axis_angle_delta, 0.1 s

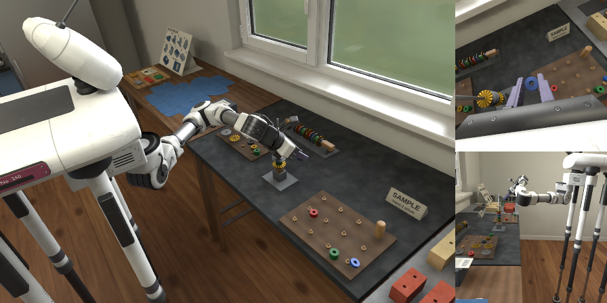R 712 -158 242, 70 -9 -71, -13 -99 0, 27. Base. Camera 167 -838 902, 31 75 -58, 88 -47 -13

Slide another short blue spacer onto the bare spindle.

position: 0.1 4.1 3.4; rotation: 0.13 -0.01 0.99 2.5; gripper: 2.2
base: 0.0 0.0 0.0
